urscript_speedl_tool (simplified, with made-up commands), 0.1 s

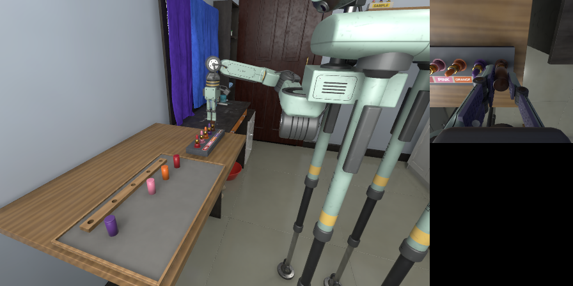R -8 313 968, 0 100 0, 33 0 95, 21. Base. Camera 419, 0 43 90, 100 -1 0

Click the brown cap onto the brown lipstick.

speedl(in_tool([0.000, 0.000, 0.021, -0.01, -0.04, 0.00]), a=5)
rq_move(227)
set_base([0.000, 0.000, 0.00])
